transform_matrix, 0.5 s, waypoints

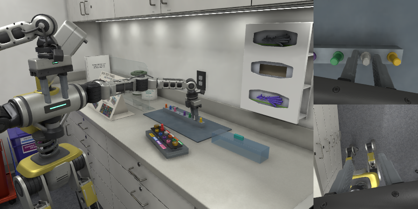R 369 -135 406, 0 0 -100, 0 -100 0, 47. L 338 737 58, 7 13 -99, 88 -47 0, 26. Base. Camera 1080 -510 610, -61 73 -31, 77 63 -4
right matrix: 1.000 0.000 0.000 0.369 0.000 -1.000 0.000 -0.135 0.000 0.000 -1.000 0.406; gripper: 0.047
left matrix: 0.469 0.880 0.073 0.338 0.870 -0.475 0.132 0.737 0.151 0.001 -0.989 0.058; gripper: 0.026
base: 0.000 0.000 0.000

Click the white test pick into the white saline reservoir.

left matrix: 0.468 0.880 0.074 0.338 0.870 -0.474 0.134 0.737 0.153 0.001 -0.988 0.069; gripper: 0.000
